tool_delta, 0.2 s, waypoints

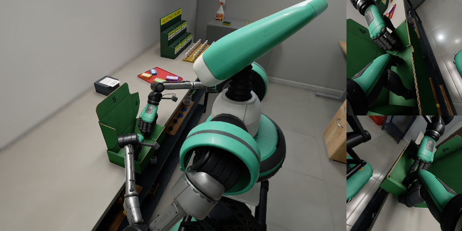R -93 708 746, -1 100 2, -39 1 -92, 36, tips 15 25 124, 21 75 125, 4 76 125, -13 73 121, -27 73 109. L -147 729 614, -11 99 3, -10 2 -100, 96, tips 16 10 123, 21 -106 124, 4 -106 125, -13 -107 122, -28 -104 102. Base. Camera 1594, 2 63 77, 100 -3 0

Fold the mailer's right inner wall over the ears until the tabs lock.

R498498501500500500482t501510497i500495499m500496499r500498500l500499500 L502503511497502501491t500498500i500500500m501505502l500501501 B500500500
